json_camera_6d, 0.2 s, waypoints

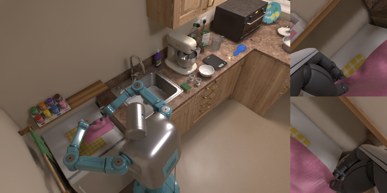R -347 167 1779, 1 61 79, -63 -61 48, 0, tips 15 39 123, 21 54 125, 4 54 125. L -497 261 1704, 2 61 79, 63 61 -48, 1, tips 16 -39 123, 22 -53 125, 4 -55 125. Base. Camera 2399, -6 -66 -75
{"right": {"position": [-0.347, 0.167, 1.779], "rotation": [-0.776, 0.505, -0.377, -0.630, -0.610, 0.481], "gripper": 0.000, "thumb": [0.015, 0.039, 0.123], "index": [0.021, 0.054, 0.125], "middle": [0.004, 0.054, 0.125]}, "left": {"position": [-0.497, 0.261, 1.704], "rotation": [0.774, -0.508, 0.378, 0.633, 0.605, -0.483], "gripper": 0.001, "thumb": [0.016, -0.039, 0.123], "index": [0.022, -0.053, 0.125], "middle": [0.004, -0.055, 0.125]}, "base": [0.000, 0.000, 0.000]}

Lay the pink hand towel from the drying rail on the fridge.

{"right": {"position": [-0.357, 0.167, 1.801], "rotation": [-0.776, 0.505, -0.378, -0.631, -0.614, 0.475], "gripper": 0.000, "thumb": [0.016, 0.047, 0.121], "index": [0.020, 0.046, 0.122], "middle": [0.004, 0.051, 0.123]}, "left": {"position": [-0.507, 0.260, 1.725], "rotation": [0.774, -0.504, 0.383, 0.633, 0.615, -0.470], "gripper": 0.000, "thumb": [0.016, -0.047, 0.120], "index": [0.020, -0.047, 0.123], "middle": [0.004, -0.053, 0.123]}, "base": [0.000, 0.000, 0.000]}
